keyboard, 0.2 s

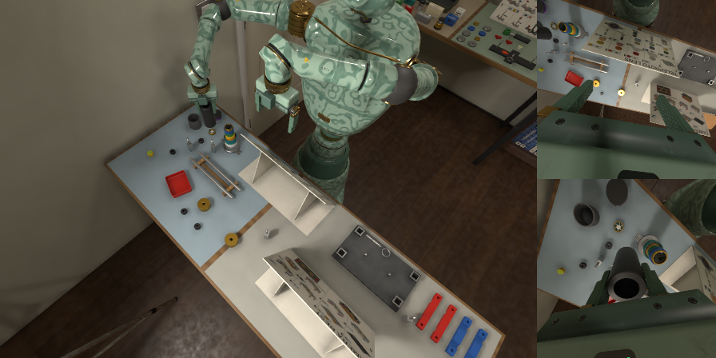R -238 929 844, 1 100 0, 100 0 9, 51. L 35 648 565, 0 100 0, 75 0 -66, 110. Base. Camera 1941, 2 87 49, 100 -2 0

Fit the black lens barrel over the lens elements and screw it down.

R> d38 r23 s8 x10
